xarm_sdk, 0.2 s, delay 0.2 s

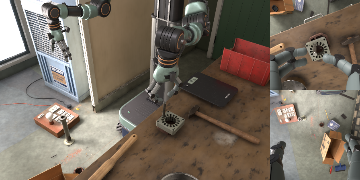R 544 -237 895, 0 0 -100, 0 100 0, 126, tips 0 -75 146, 12 74 147, -12 74 147. L 570 473 993, 0 0 -100, -93 38 0, 29, tips 0 24 129, 12 -23 131, -12 -23 130. Camera 1131 843 1562, -58 -53 -62, -67 74 -1
right.set_servo_cartesian([543.8, -237.2, 894.6, -179.9, -0.1, 180.0])
right.set_gripper_position(850)
right.move_thumb(0.0, -74.9, 145.6)
right.move_index(11.5, 73.6, 146.7)
right.move_middle(-11.5, 73.6, 146.7)
left.set_servo_cartesian([570.3, 472.6, 993.5, 180.0, -0.1, -112.2])
left.set_gripper_position(198)
left.move_thumb(0.0, 23.7, 129.2)
left.move_index(11.5, -22.9, 130.5)
left.move_middle(-11.5, -22.7, 130.2)

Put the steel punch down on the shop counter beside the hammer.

right.set_servo_cartesian([544.2, -237.5, 894.6, -180.0, -0.1, 180.0])
left.set_servo_cartesian([569.4, 473.6, 982.1, 180.0, -0.1, -112.1])
left.set_gripper_position(164)
left.move_thumb(0.0, 18.4, 127.7)
left.move_index(11.5, -18.7, 129.5)
left.move_middle(-11.5, -19.1, 129.2)
